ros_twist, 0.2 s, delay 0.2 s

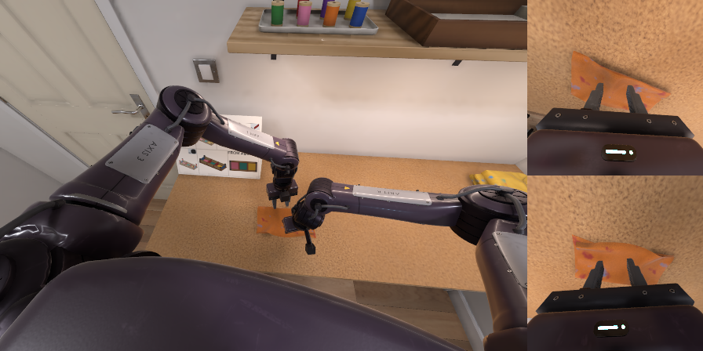R 384 -36 69, 15 7 -99, -46 89 -1, 42. L 466 35 69, -14 -6 -99, 46 -89 -1, 42. Base. Camera 128 19 732, 57 15 -81, 26 -97 0

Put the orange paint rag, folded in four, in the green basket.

right_twist: {linear: {x: -0.003, y: 0.044, z: -0.021}, angular: {x: 0.00, y: -0.04, z: -0.42}}
right_gripper: {position: 0.042}
left_twist: {linear: {x: 0.012, y: -0.041, z: -0.026}, angular: {x: 0.01, y: 0.01, z: -0.43}}
left_gripper: {position: 0.042}
cmd_vel: {linear: {x: 0.000, y: 0.000}, angular: {z: 0.00}}
